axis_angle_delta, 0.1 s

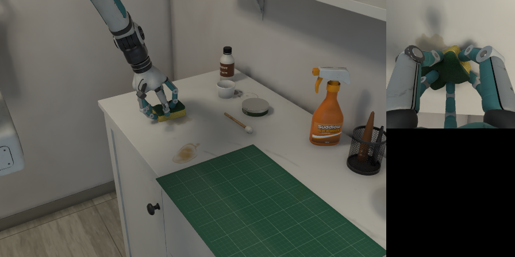R 601 283 28, 30 -9 -95, 0 100 -9, 52, tips 0 -32 147, 32 -10 146, 19 29 147, -21 28 147, -30 -9 146. Camera 142 -759 648, 41 75 -52, 87 -49 -2

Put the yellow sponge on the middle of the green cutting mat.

position: -0.2 -4.0 -0.3; rotation: -0.37 0.84 -0.39 0.5; gripper: 3.7; thumb: 0.0 0.2 -0.1; index: -0.1 0.0 0.0; middle: -0.1 -0.4 -0.1; ring: 0.3 -0.3 -0.1; little: 0.0 -0.1 0.0
